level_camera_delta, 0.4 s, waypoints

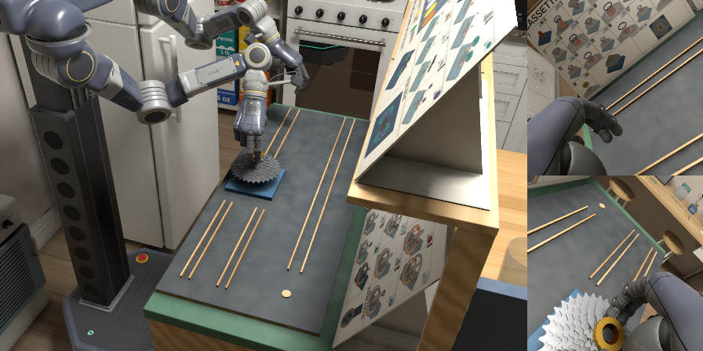R 1 788 1135, 0 100 1, -14 1 -99, 32, tips 14 22 124, 23 70 125, 6 69 125, -10 43 56, -22 42 51. L 86 743 1409, 0 100 0, -95 0 30, 53, tips 15 -13 125, 23 -81 126, 6 -81 125, -10 -40 66, -21 -39 59. Base. Camera 899, 2 61 80, 100 -3 0

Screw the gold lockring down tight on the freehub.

R502501502499521500505t499497500i500503500m500503500r500500500l501499500 L501501499500500500501t500500500i500500500m500501500r500500500l499500500 B500500500
